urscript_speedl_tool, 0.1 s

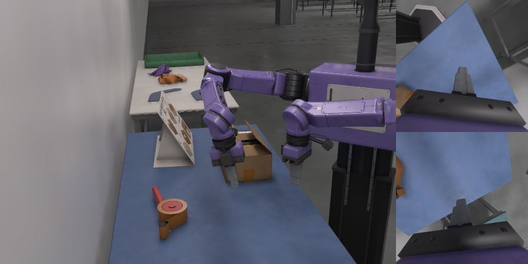R 88 589 1131, 20 98 -3, 97 -21 -16, 0. L 276 592 1137, 0 100 0, -64 0 -77, 0. Base. Camera 822, -1 35 94, 100 4 0

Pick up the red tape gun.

speedl(in_tool([0.039, -0.059, 0.002, 0.17, -0.10, 0.60]), a=5) # right
rq_move(146) # right
speedl(in_tool([0.000, 0.000, 0.000, 0.00, 0.00, 0.00]), a=5) # left
rq_move(254) # left
set_base([0.000, 0.000, 0.00])
